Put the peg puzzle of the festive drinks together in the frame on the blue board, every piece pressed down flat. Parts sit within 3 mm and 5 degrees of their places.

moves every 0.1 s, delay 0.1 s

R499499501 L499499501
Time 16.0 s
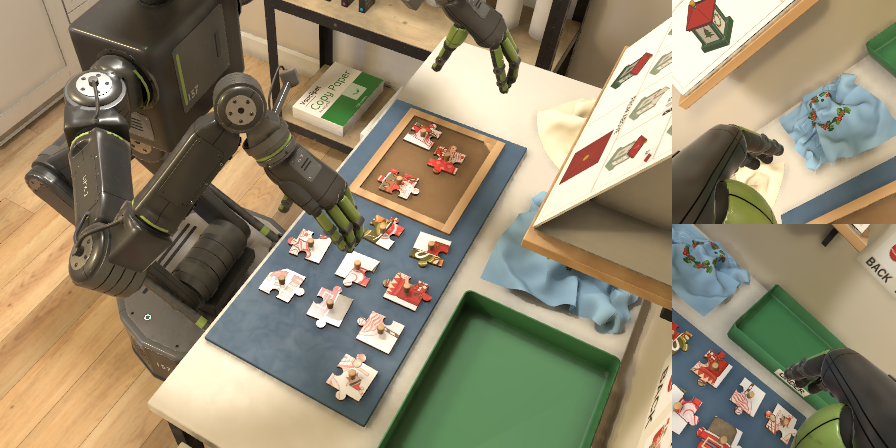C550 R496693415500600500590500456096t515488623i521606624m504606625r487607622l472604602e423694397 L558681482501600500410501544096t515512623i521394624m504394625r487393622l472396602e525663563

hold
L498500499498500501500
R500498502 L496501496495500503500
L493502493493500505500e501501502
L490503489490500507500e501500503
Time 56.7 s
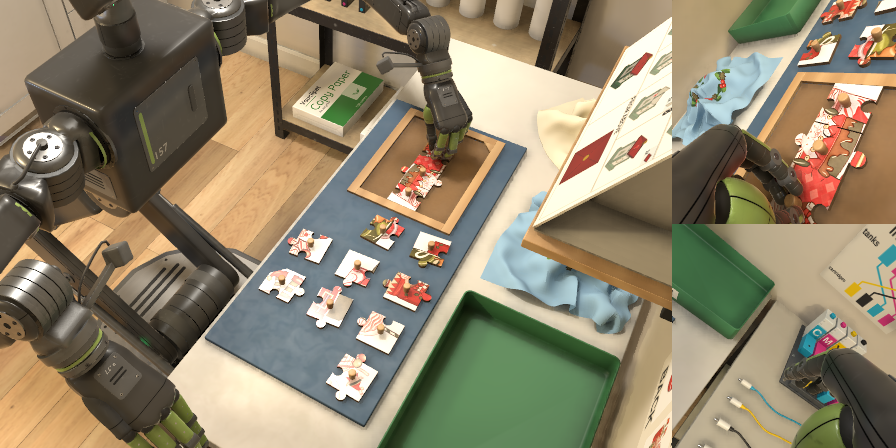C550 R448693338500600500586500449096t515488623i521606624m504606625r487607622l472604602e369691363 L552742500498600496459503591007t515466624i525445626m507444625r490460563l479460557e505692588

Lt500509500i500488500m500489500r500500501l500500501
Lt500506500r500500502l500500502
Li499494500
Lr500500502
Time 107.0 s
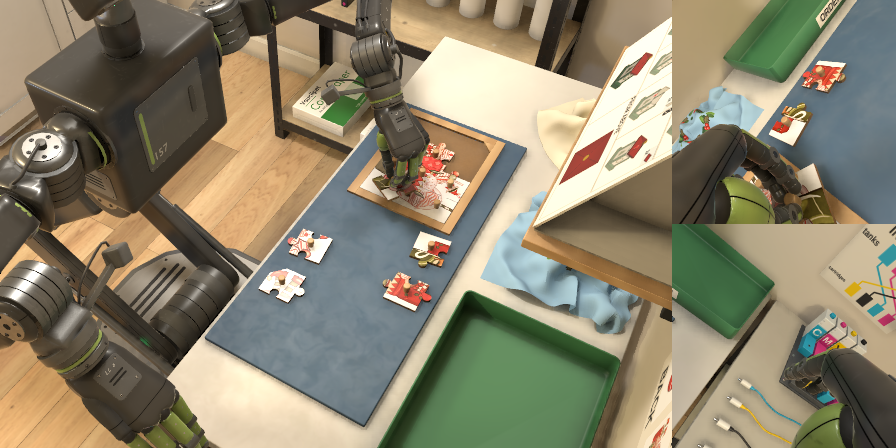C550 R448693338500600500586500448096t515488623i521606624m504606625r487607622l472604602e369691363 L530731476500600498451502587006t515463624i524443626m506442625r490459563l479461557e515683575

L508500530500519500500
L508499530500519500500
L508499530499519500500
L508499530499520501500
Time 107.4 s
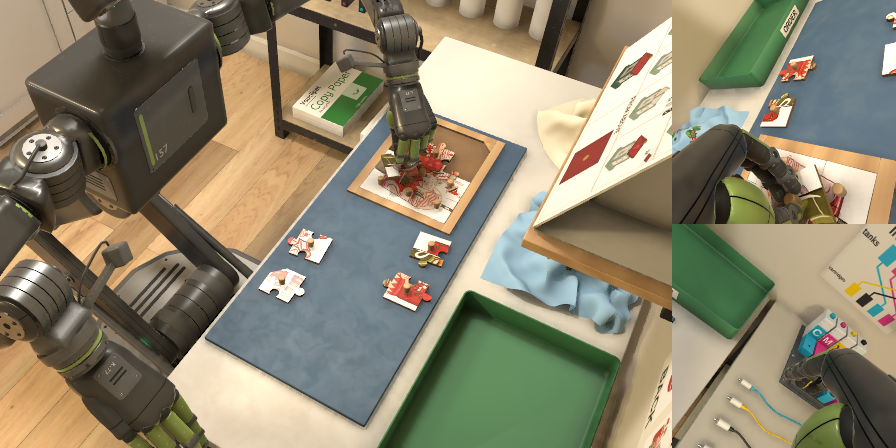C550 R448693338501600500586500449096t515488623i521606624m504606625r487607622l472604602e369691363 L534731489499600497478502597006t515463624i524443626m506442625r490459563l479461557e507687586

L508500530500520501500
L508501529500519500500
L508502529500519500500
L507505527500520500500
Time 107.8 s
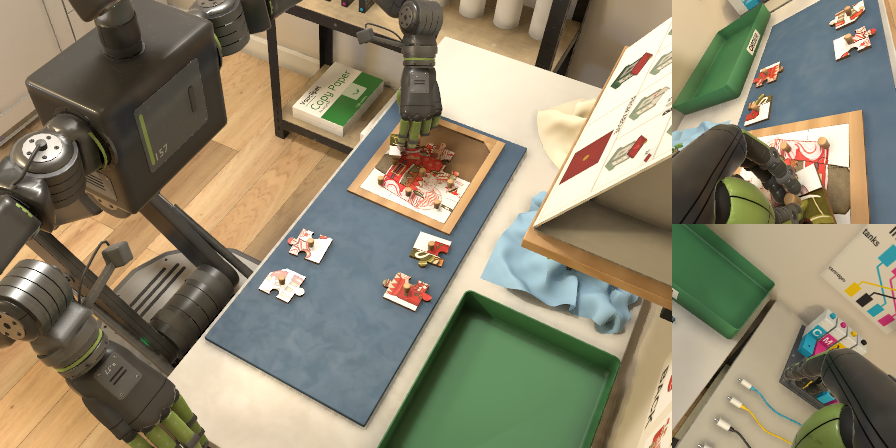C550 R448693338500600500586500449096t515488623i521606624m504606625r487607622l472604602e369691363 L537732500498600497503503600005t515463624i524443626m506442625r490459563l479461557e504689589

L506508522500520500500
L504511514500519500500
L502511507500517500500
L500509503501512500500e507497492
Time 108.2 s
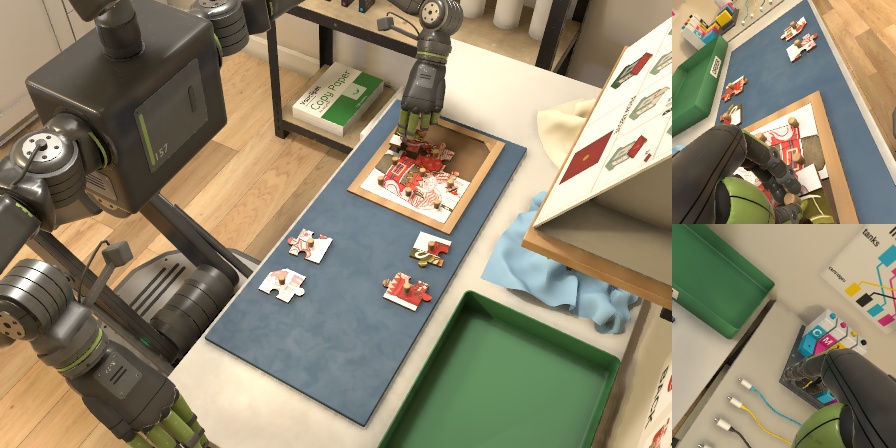C550 R448693338500600500586500449096t515488623i521606624m504606625r487607622l472604602e369691363 L539736508497600498534503594005t515463624i524443626m506442625r490459563l479461557e505690588

L500506501501507500500
L500503500500504500500
hold
hold
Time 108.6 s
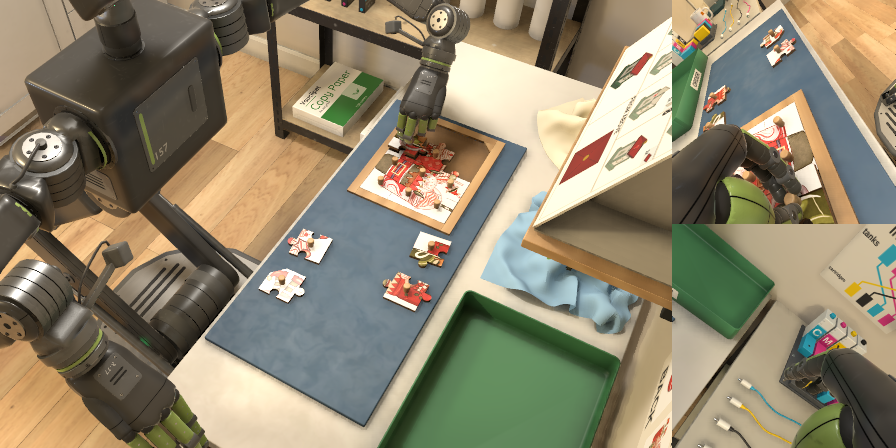C550 R448693338500600500586500448096t515488623i521606624m504606625r487607622l472604602e369690363 L539738508496600498541503591005t515463624i524443626m506442625r490459563l479461557e506689587

hold
L502500499505500504500
L505502498509501508500
L504503497507502506500
L501503499
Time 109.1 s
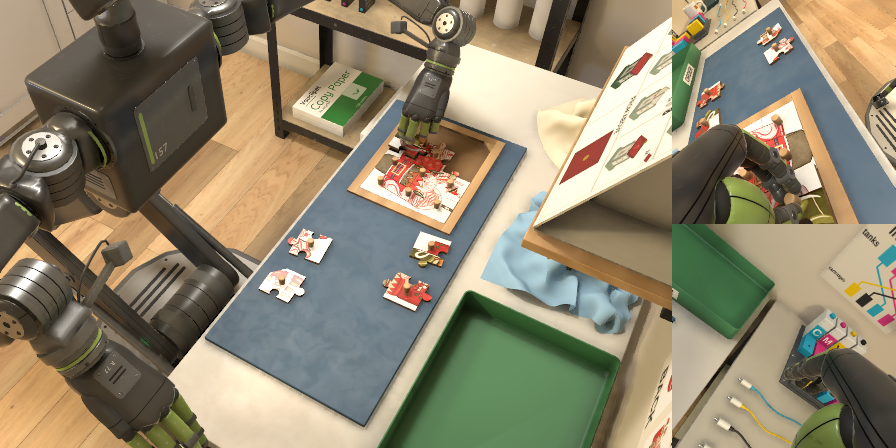C550 R448693338500600500586500448096t515488623i521606624m504606625r487607622l472604602e369690363 L540739508489599507542499591005t515463624i524443626m506442625r490459563l479461557e511689581

L499502501
L499502501
L499501500500499500500
hold
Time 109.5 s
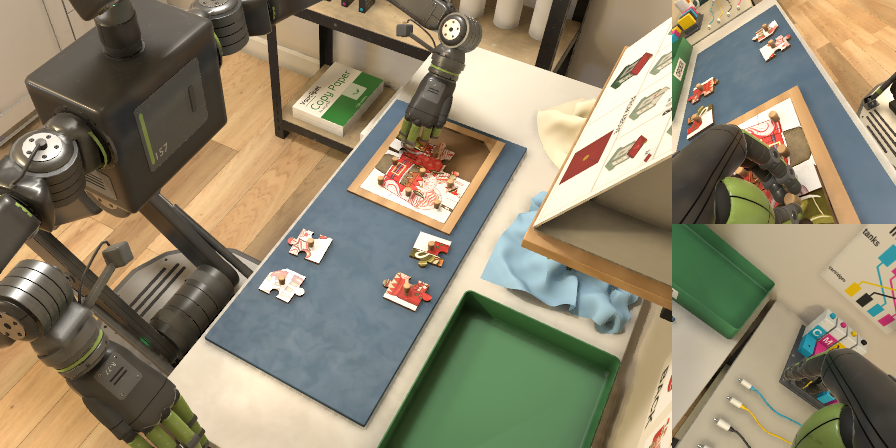C550 R448693338500600500586500449096t515488623i521606624m504606625r487607622l472604602e369690363 L540740508489599508542498591005t515463624i524443626m506442625r490459563l479461557e511689581

L499500500499499498500
L498500501498500496500
L498501502497500496500
L498501502497500496500
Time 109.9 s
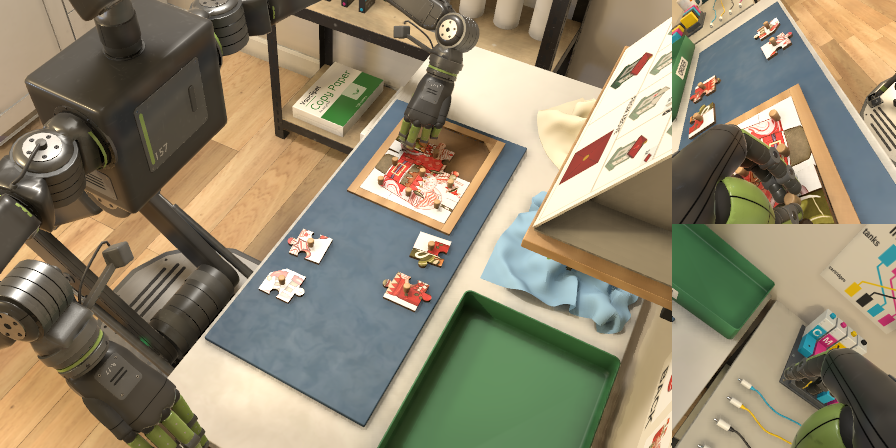C550 R448693338500600500586500449096t515488623i521606624m504606625r487607622l472604602e369690363 L540741508492600506541498591006t515463624i524443626m506442625r490459563l479461557e509689583

L498501501497500496500
L499501501498500496500
Lt499497499
hold
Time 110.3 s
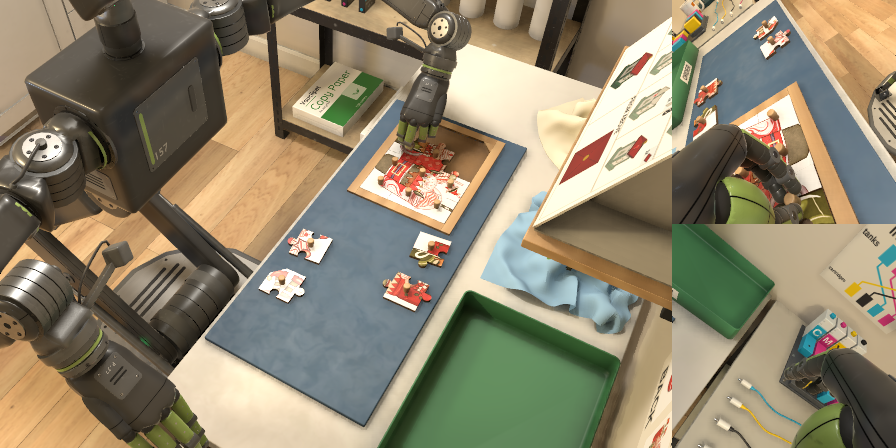C550 R448693338500600500586500449096t515488623i521606624m504606625r487607622l472604602e369690363 L540741508497600502541499591005t515463624i524443626m506442625r490459563l479461557e507690585

hold
hold
hold
L499500500
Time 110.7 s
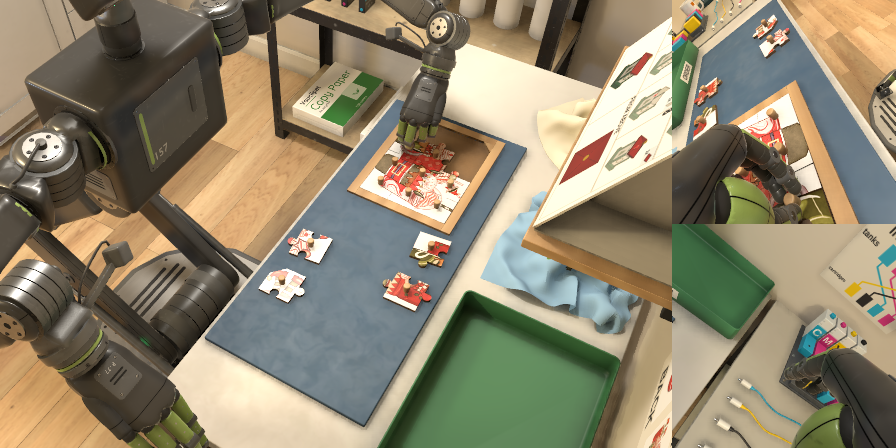C550 R448693338500600500586500449096t515488623i521606624m504606625r487607622l472604602e369690363 L540742508498600502541499591005t514463624i523444625m506442625r490459563l479461557e507690585

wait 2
L499501500
L499502500500499501500t501498500i500501500
L499500500t500499500
L499498500500499500500t500501500i500498500m500499500
Lt500503500i500496500m500496500
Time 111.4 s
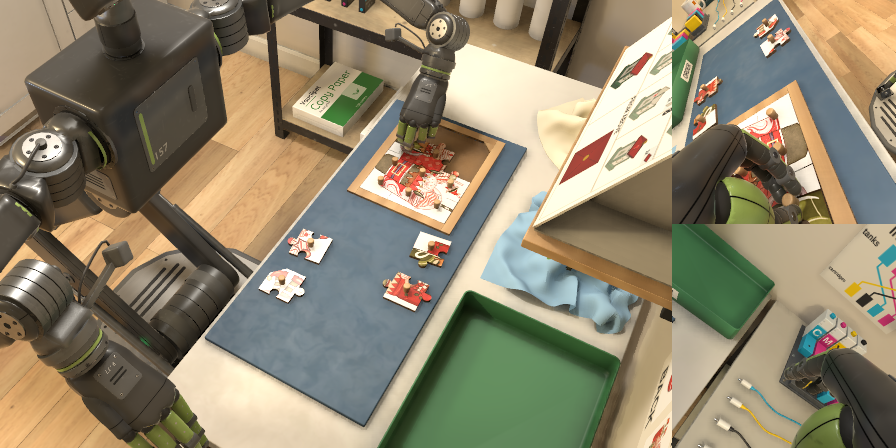C550 R448693338500600500586500449096t515488623i521606624m504606625r487607622l472604602e369690363 L539742508497600502540499592006t514464625i524444626m506442625r490459563l479461557e507690586

Lt500505500i500494500m500494500
Lt501509500i500490500m500491500r500500501l500500501
Lr500500502l500500502
Li500495500m500496500
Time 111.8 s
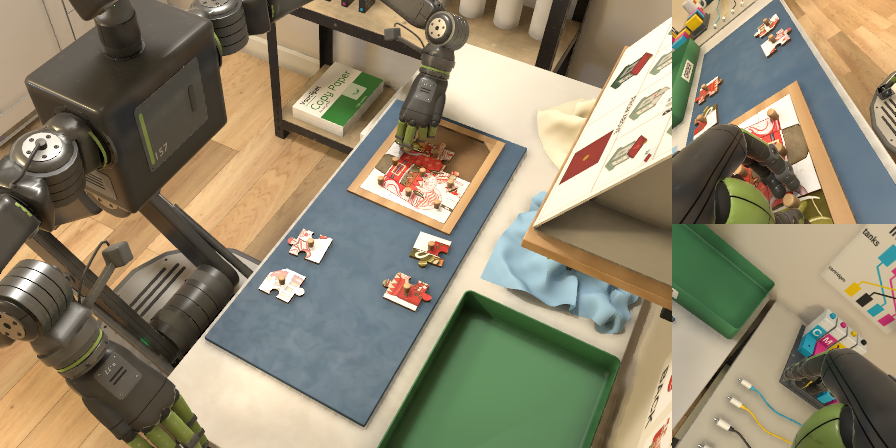C550 R448693338500600500586500448096t515488623i521606624m504606625r487607622l472604602e369690363 L539742508497600502540499592017t514469625i523438625m506436625r490459563l479461557e507690586

Lr500500502l500500502
L500498501
L500494501r500501501
L500489500
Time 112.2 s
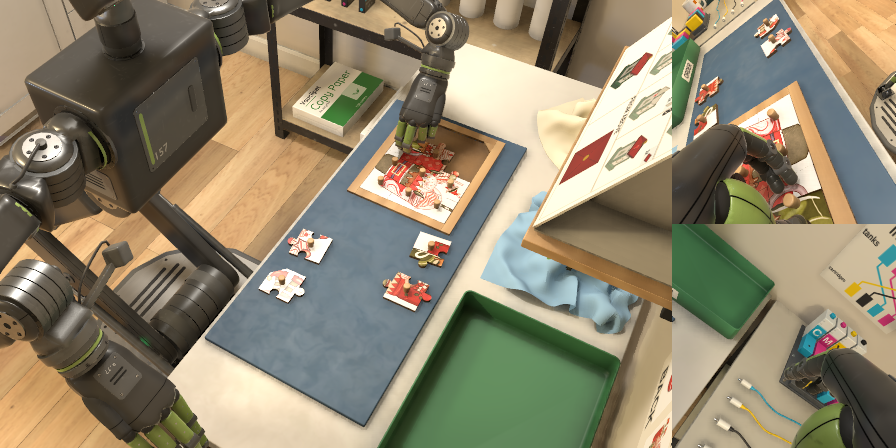C550 R448693338500600500586500448096t515488623i521606624m504606625r487607622l472604602e369690363 L539741508497600502540499592026t515474625i523433625m506433625r490459565l478461559e507690586

L498486497500498500500
L494485493500496500500
L486487483500491500500
L479490472500486499500
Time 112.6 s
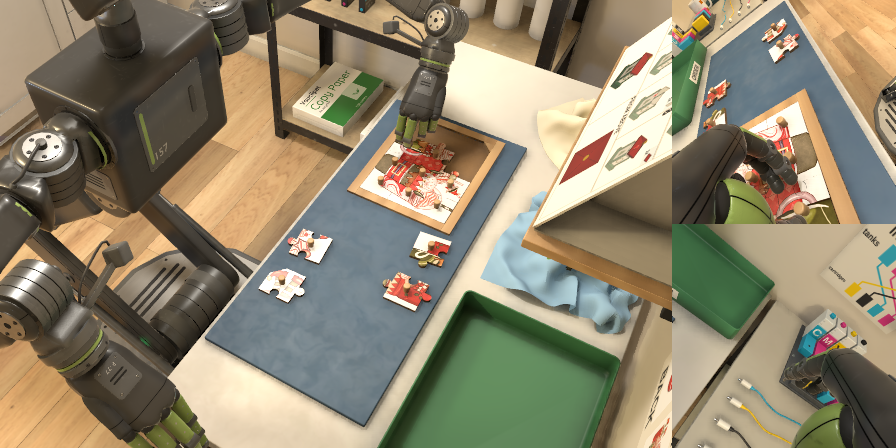C550 R448693338500600500586500449096t515488623i521606624m504606625r487607622l472604602e369690363 L538736505497600502535499594026t515474625i523433625m506433625r490460566l478461559e507689586

L473494464500483499500
L469497459499483499500e506493492
L467498457499483500500
L467498457499482500500
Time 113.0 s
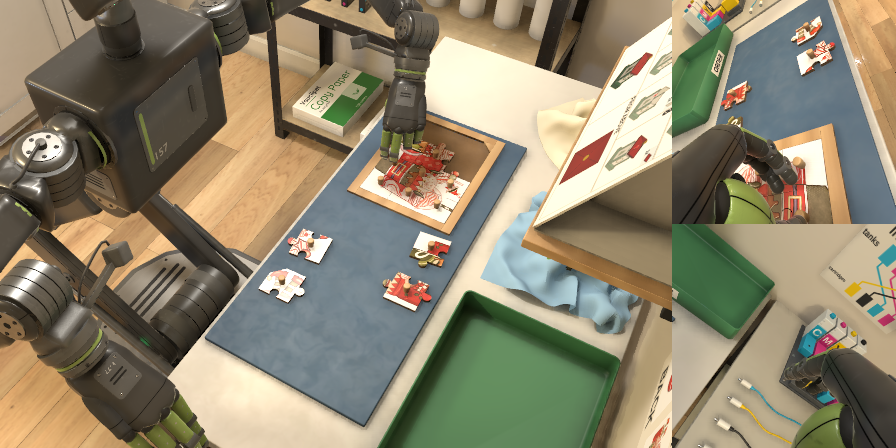C550 R448693338500600500586500449096t515488623i521606624m504606625r487607622l472604602e369690363 L525734489498600502512499599026t515474625i523433625m506433625r490460566l478461559e510686583

L468499457499482500500
L468500457499482499500
L467500457499482499500e523484454
L467500457499482500500
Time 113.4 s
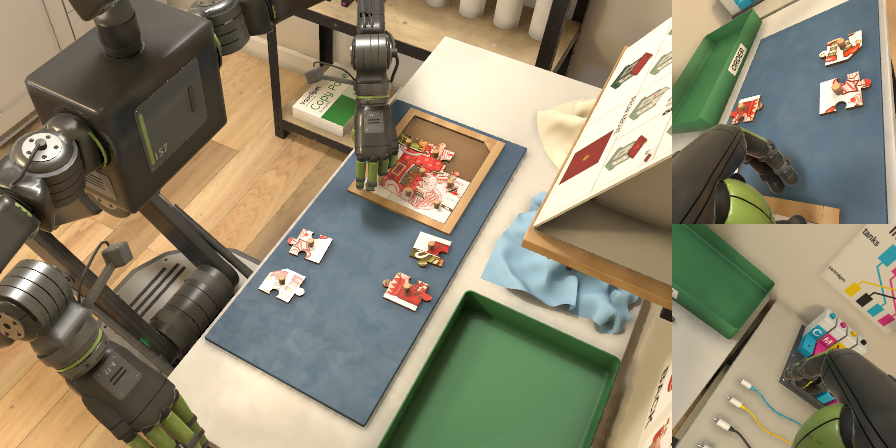C550 R448693338500600500586500448096t515488623i521606624m504606625r487607622l472604602e369691363 L511734470499600501485499599026t515474625i523433625m506433625r490460566l478461559e519681567

L468502458500482500500
L468504458500482500500
L471506462499483499500
L476507468499484499500
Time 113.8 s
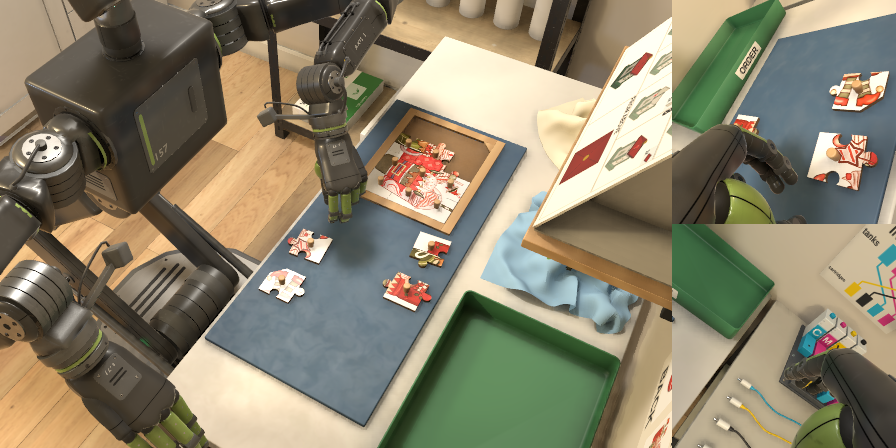C550 R448693338500600500586500448096t515488623i521606624m504606625r487607622l472604602e369691363 L497735452499600501460499592026t515474625i523433625m506433625r490460566l478461559e526677538

L484505480499488500500
L491503491500493500500
L497501498500497500500
hold
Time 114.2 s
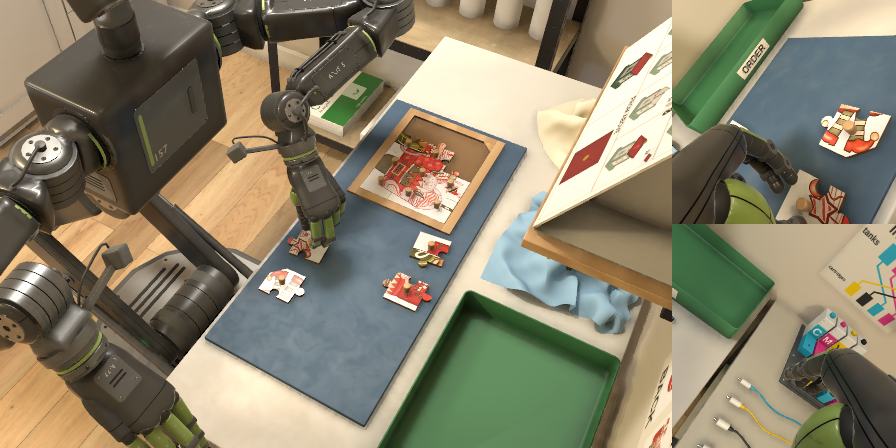C550 R448693338500600500586500449096t515488623i521606624m504606625r487607622l472604602e369691363 L491738444500600500447500585026t515474625i523433625m506433625r490460566l478461559e526678525

hold
hold
hold
hold
hold
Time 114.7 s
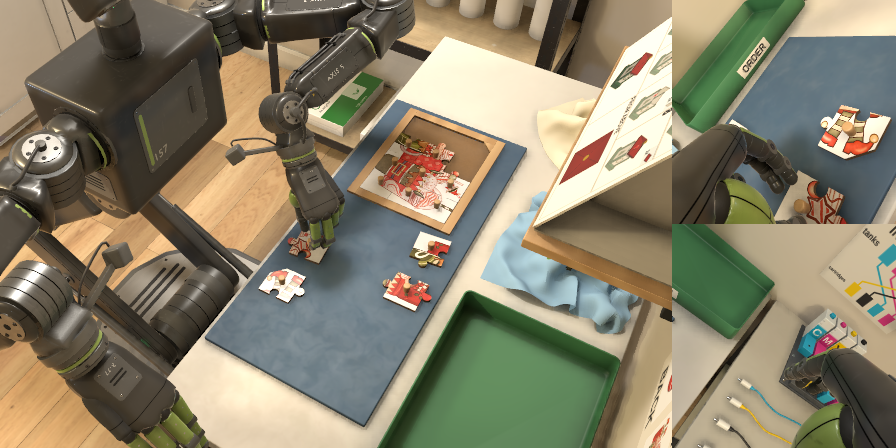C550 R448693338500600500586500449096t515488623i521606624m504606625r487607622l472604602e369691363 L491738444500600500447500585026t515474625i523433625m506433625r490460566l478461559e526678525

L500499502
hold
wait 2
L499502502
L499505503
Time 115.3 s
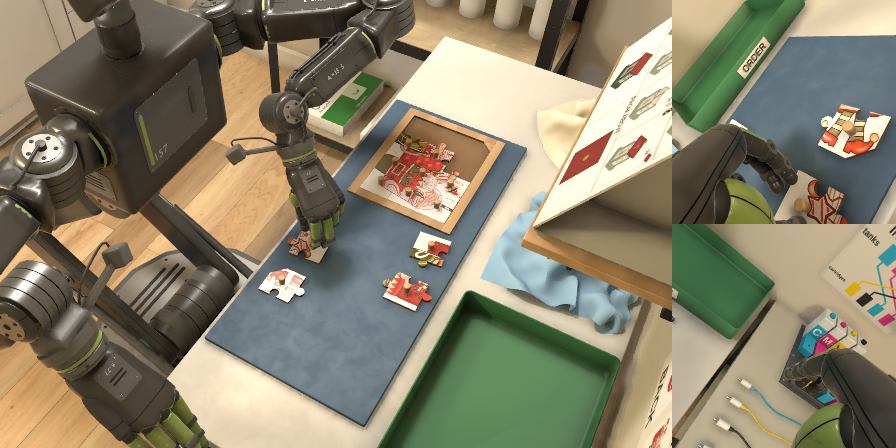C550 R448693338500600500586500449096t515488623i521606624m504606625r487607622l472604602e369691363 L491738444500600500447500585026t515474625i523433625m506433625r490460566l478461559e526678525

L499507503e500501498
L499507502t500494500i500505500m500505500
L500505501
L500504502t500494500i500505500m500505500
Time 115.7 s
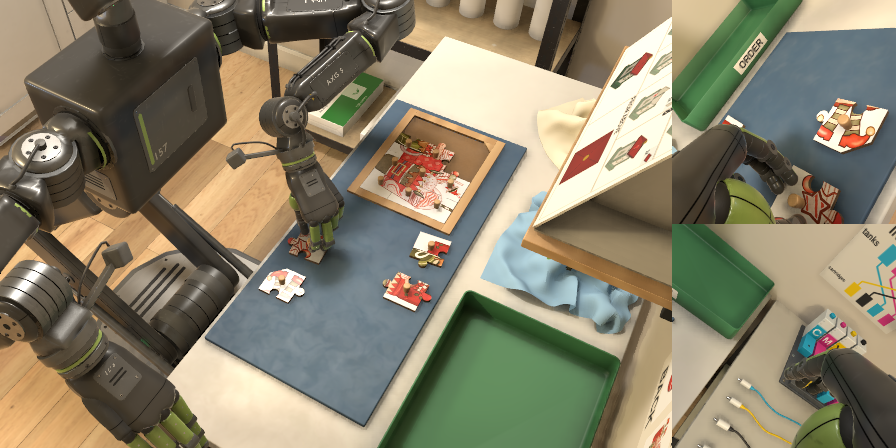C550 R448693338500600500586500448096t515488623i521606624m504606625r487607622l472604602e369690363 L491741444500600500447500585019t515470625i524436626m506436625r490460566l478461559e526679525

L500501501t500495500i500505500m500505500
Lt500495500i500505500m500505500
Lt500495500i500505500m500505500
Lt500498499i500501499m500501499
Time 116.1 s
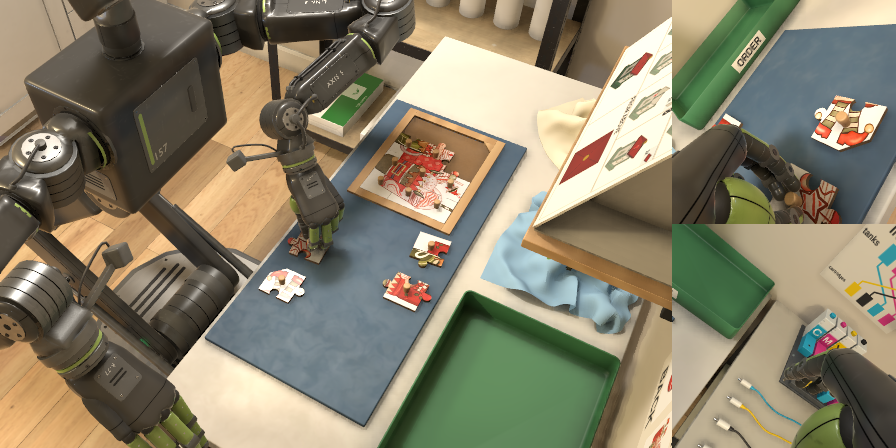C550 R448693338500600500586500448096t515488623i521606624m504606625r487607622l472604602e369690363 L491742444500600500447500585008t515465625i524442626m506442625r490460566l478461559e526680525

Lt500497498i500502499m500501499r500500499l501500499
Lt500496499i500503500m500501500r500499498l501500498
L500496501i500503500
L500494501t501497500r500499498l500500498
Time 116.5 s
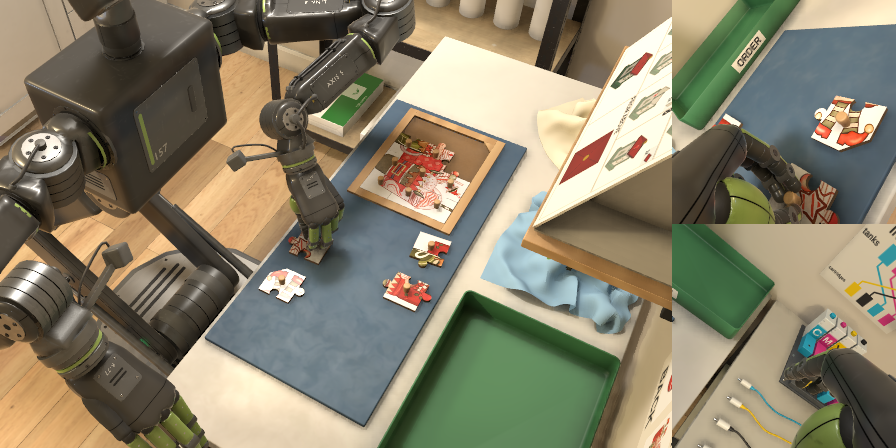C550 R448693338500600500586500448096t515488623i521606624m504606625r487607622l472604602e369690363 L491741444500600500447500585006t514463624i524442626m506443625r490459564l479461558e526679525

L500490502
L500488502
L499488501
L499490501
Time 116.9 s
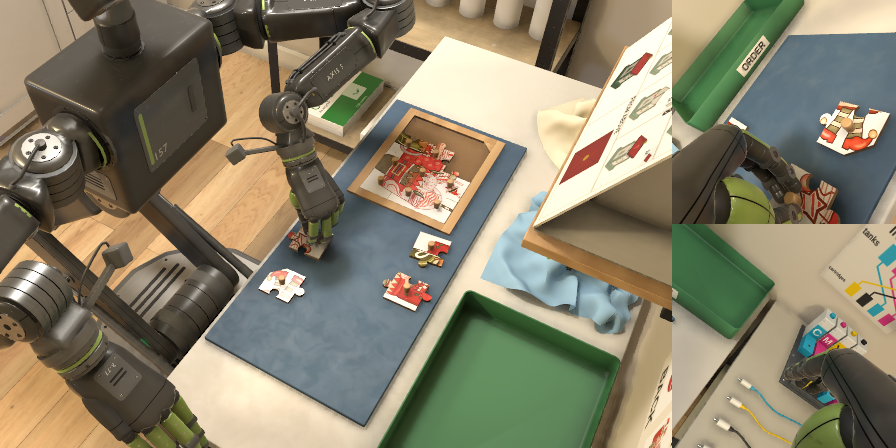C550 R448693338500600500586500449096t515488623i521606624m504606625r487607622l472604602e369690363 L491738444500600500447500585006t515463624i524442626m506443625r490459563l479461557e526678526

L500494501
L500497501
hold
hold
L503496503
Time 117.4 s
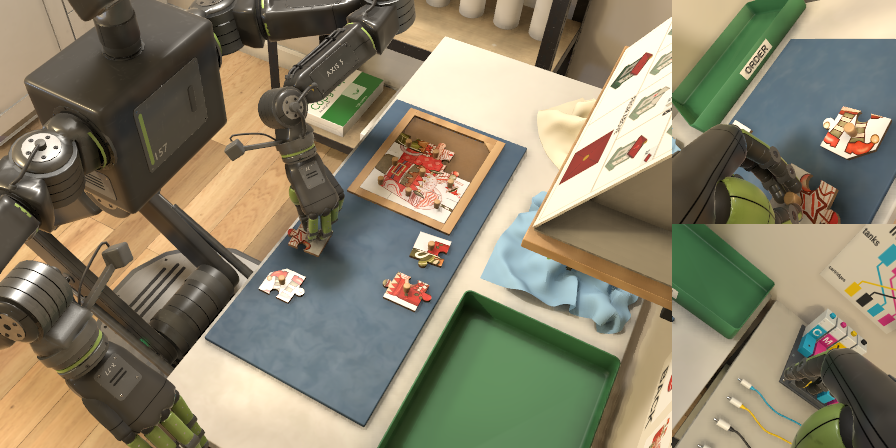C550 R448693338500600500586500449096t515488623i521606624m504606625r487607622l472604602e369690363 L491736444500600500447500585006t515463624i524442626m506443625r490459563l479461557e526676526

L507493506
L517492513
L528492520499501500500
L537492526e497501550
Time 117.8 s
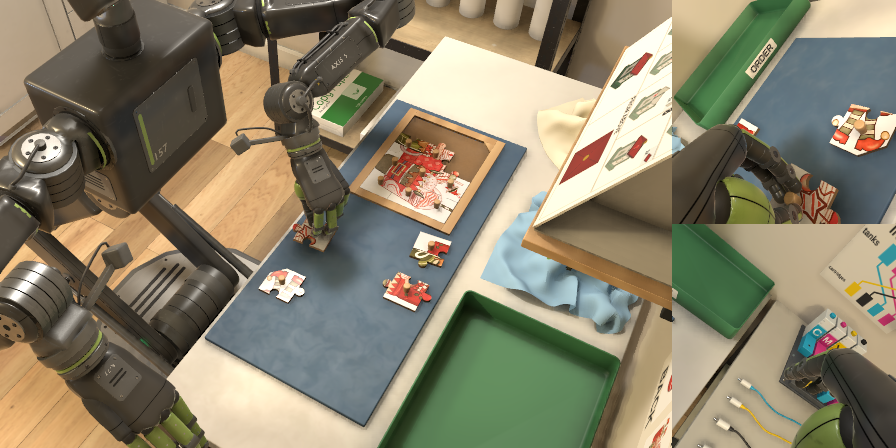C550 R448693337500600500586500449096t515488623i521606624m504606625r487607622l472604602e369690363 L496733448500600500447500585006t515463624i524442626m506443625r490459563l479461557e526676536

L541494529499501499500e493502551
L542496530499502499500e490506550
L543498530
L544498530500501500500
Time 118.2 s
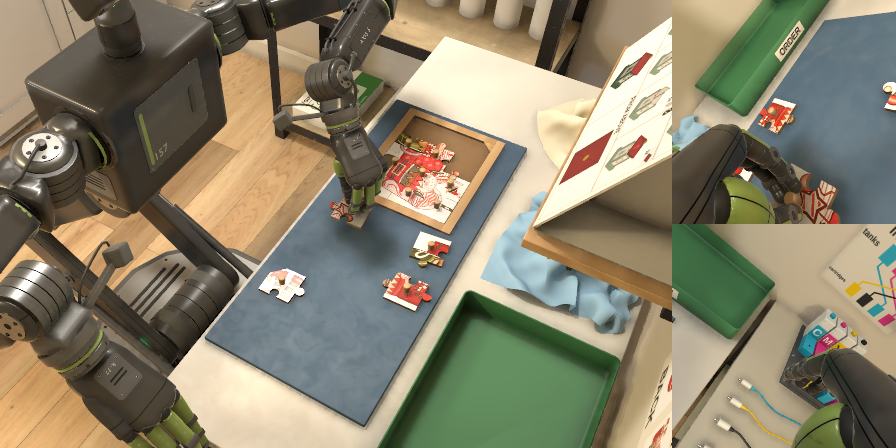C550 R448693338500600500586500449096t515488623i521606624m504606625r487607622l472604602e369690363 L512732458501600499449501586006t515463624i524442626m506443625r490459563l479461557e523677553

L543500530500501500500
L543500530
L543499530499501499500
L543499530499502499500
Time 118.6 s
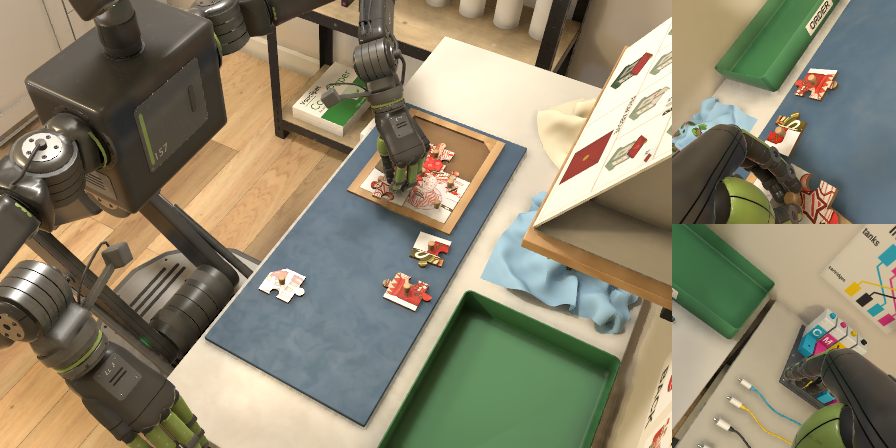C550 R448693338501600500586500448096t515488623i521606624m504606625r487607622l472604602e369690363 L531731471500600499450501586006t515463624i524442626m506443625r490459563l479461557e518682569

L543499530e490503516
L543500529500501499500e492501512
L542501529500502499500
L538505527
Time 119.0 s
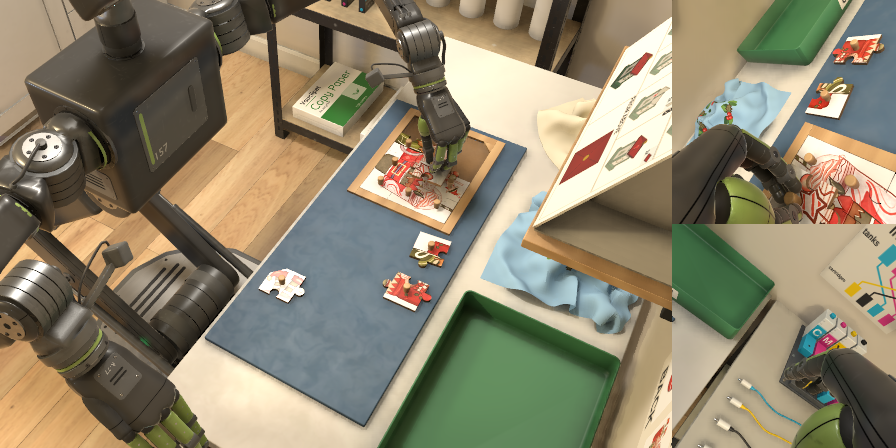C550 R448693338500600500586500448096t515488623i521606624m504606625r487607622l472604602e369691363 L553732485501600498452503588006t515463624i524442626m506443625r490459563l479461557e513684578

L532508522
L521511515500501499500
L511511508499502499500
L504509504
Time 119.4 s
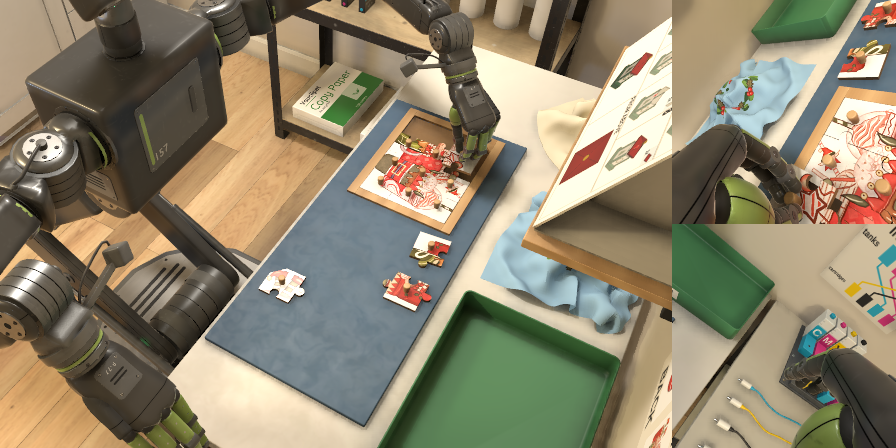C550 R448693338500600500586500449096t515488623i521606624m504606625r487607622l472604602e369691363 L565736492501600497454503589006t515463624i524442626m506443625r490459563l479461557e513687579

L500506501
hold
hold
hold
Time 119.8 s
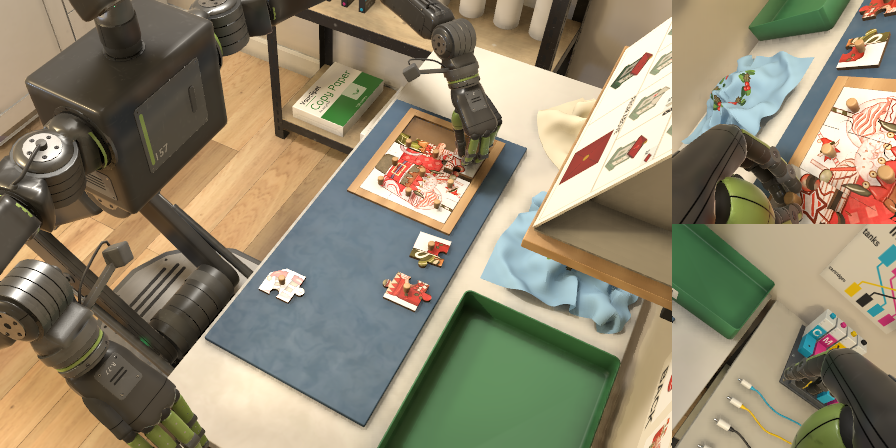C550 R448693338500600500586500449096t515488623i521606624m504606625r487607622l472604602e369691363 L565738493501600497455504589006t515463624i524442626m506443625r490459563l479461557e513688579

hold
hold
L499499500
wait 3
L498500502497501496500
L497501503494501492500
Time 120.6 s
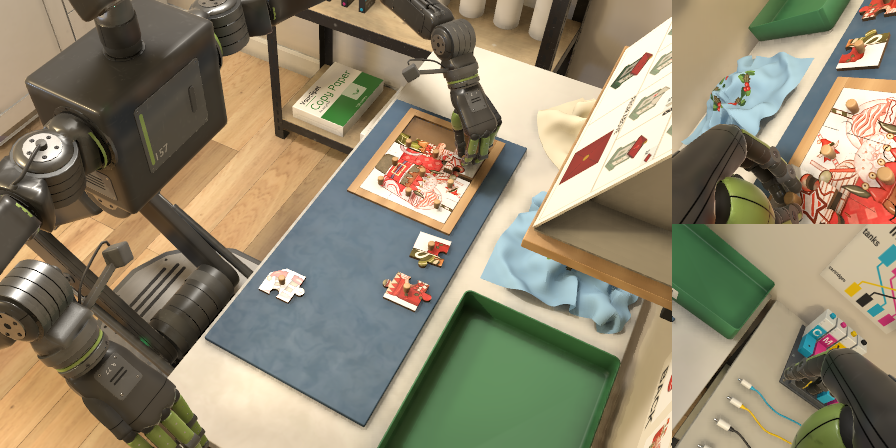C550 R448693338500600500586500448096t515488623i521606624m504606625r487607622l472604602e369691363 L565738493504600495455506589006t515463624i524442626m506443625r490459563l479461557e512688580

L497502503496501494500
L498503501
L499503500
L500502500
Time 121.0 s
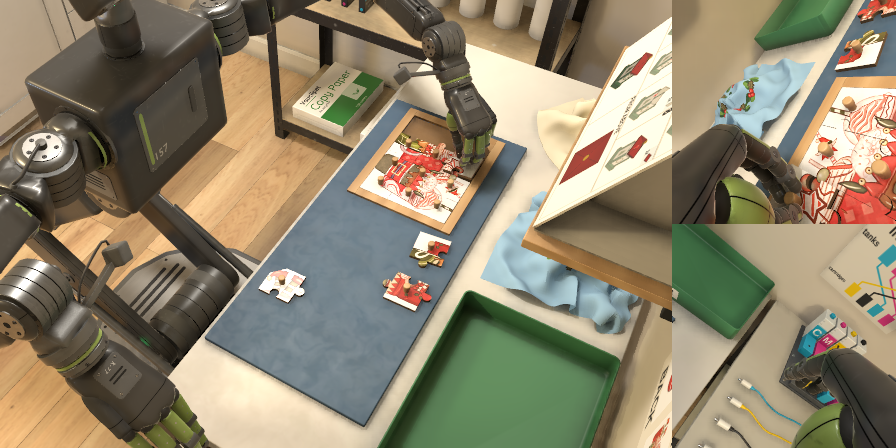C550 R448693338500600500586500448096t515488623i521606624m504606625r487607622l472604602e369691363 L565740493509599491456512589006t515463624i524442626m506443625r490459563l479461557e510689582

L499501501
hold
L499500501500500501500
L501500500501500503500
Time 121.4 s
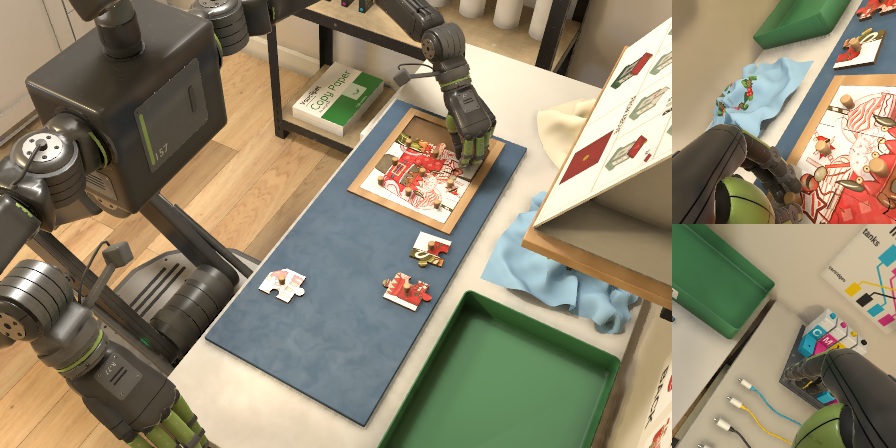C550 R448693338500600500586500449096t515488623i521606624m504606625r487607622l472604602e369691363 L564740493508599491456511589006t515463624i524442626m506443625r490459563l479461557e510689582

L502500499503500504500
L501501499503500505500
L501501500502500504500
L501500500502500503500
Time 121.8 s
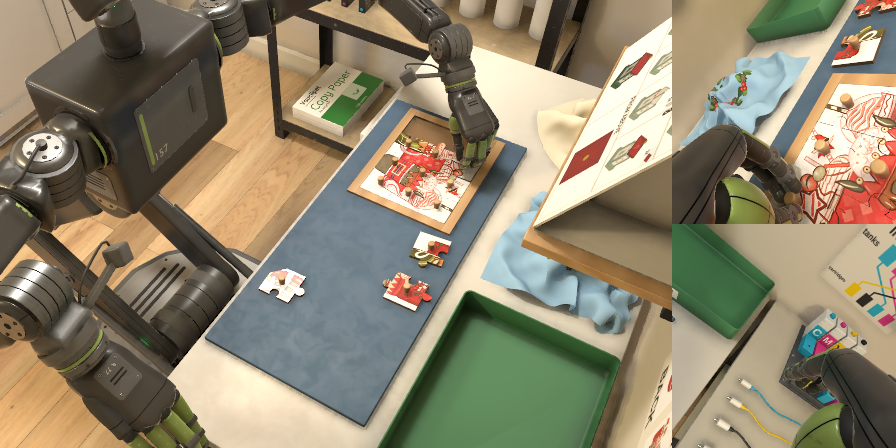C550 R448693338500600500586500449096t515488623i521606624m504606625r487607622l472604602e369691363 L565741493502600495456505590006t515463624i524443626m506443625r490459563l479461557e512689580

hold
hold
L499499501
hold
hold
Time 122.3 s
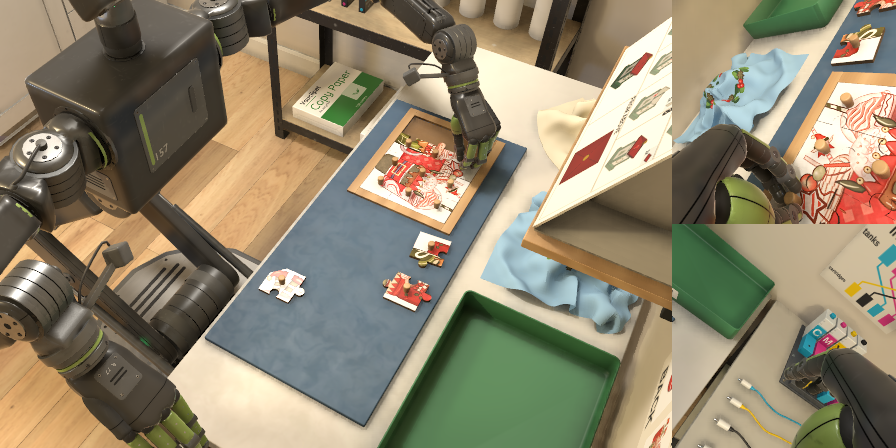C550 R448693338500600500586500449096t515488623i521606624m504606625r487607622l472604602e369691363 L565741493500600496456503590006t515463624i524443626m506443625r490459563l479461557e513689579

L500501501
L499502501t501498499m500501499
L499500500499500500500t500499500i500501500m500501500
L499498500t500501500i500499500m500499500
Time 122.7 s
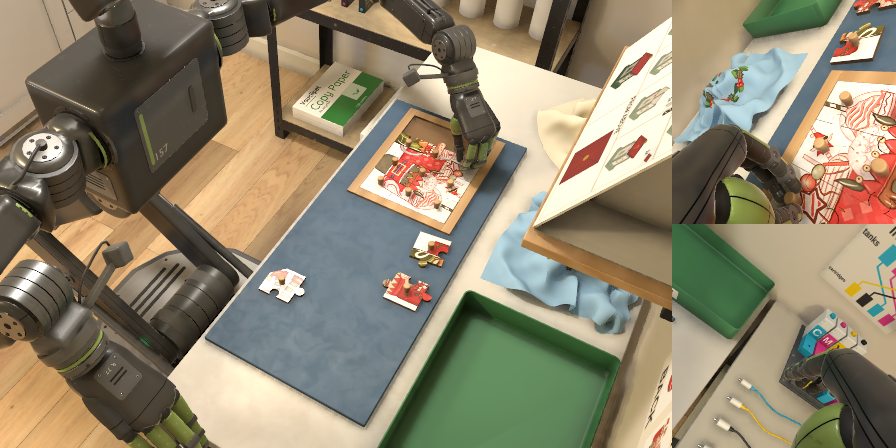C550 R448693338500600500586500449096t515488623i521606624m504606625r487607622l472604602e369691363 L565742493500600496456504590005t515463624i524443626m506443625r490459563l479461557e513689579

Lt500503500i500496500m500496500
L500498501t500505500i500494500m500494500
Lt500510500i500490500m500490500r500500501l500500501
Lt500508500i500493500m500493500r500500502l500500502
